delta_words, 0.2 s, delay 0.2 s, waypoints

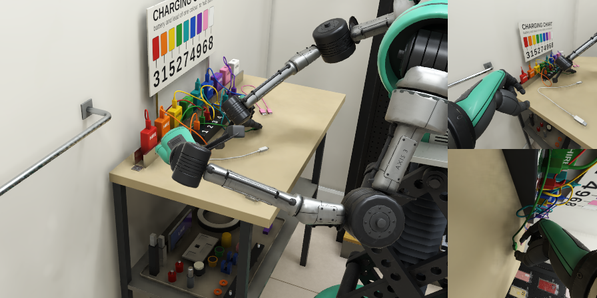R 119 724 1423, 68 57 47, -57 -1 82, 11, tips 15 28 124, 15 65 125, 6 44 75, -10 40 66, -21 39 60. L -46 582 975, 19 78 59, 54 42 -73, 8, tips 15 -31 125, 15 -64 125, 6 -44 74, -10 -40 66, -21 -39 60. Base. Camera 744, 2 50 87, 100 -4 0

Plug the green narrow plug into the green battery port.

R down 12 cw 1 open 1t500500500i500501500m500500500r500500499l500500499 L right 0 close 1t500499500i500501500m500500500r500500499l500500500 B500500500
